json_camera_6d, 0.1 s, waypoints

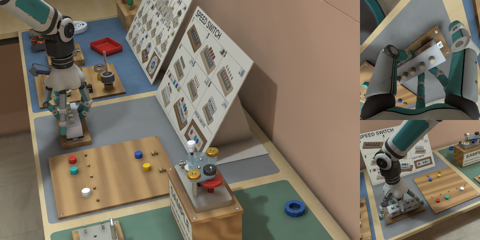R -305 -19 1657, 5 86 51, 96 -18 21, 46, tips 0 -32 145, 89 -29 145, 15 27 146, -15 27 145, -100 -33 140. Camera 1642, -6 -86 -50
{"arm": {"position": [-0.305, -0.019, 1.657], "rotation": [-0.274, -0.475, 0.836, 0.960, -0.177, 0.214], "gripper": 0.046, "thumb": [0.000, -0.032, 0.145], "index": [0.089, -0.029, 0.145], "middle": [0.015, 0.027, 0.146], "ring": [-0.015, 0.027, 0.145], "little": [-0.100, -0.033, 0.140]}}

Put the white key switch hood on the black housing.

{"arm": {"position": [-0.305, -0.025, 1.652], "rotation": [-0.272, -0.473, 0.838, 0.962, -0.163, 0.219], "gripper": 0.051, "thumb": [0.000, -0.034, 0.146], "index": [0.091, -0.030, 0.144], "middle": [0.017, 0.028, 0.146], "ring": [-0.017, 0.028, 0.146], "little": [-0.100, -0.033, 0.140]}}
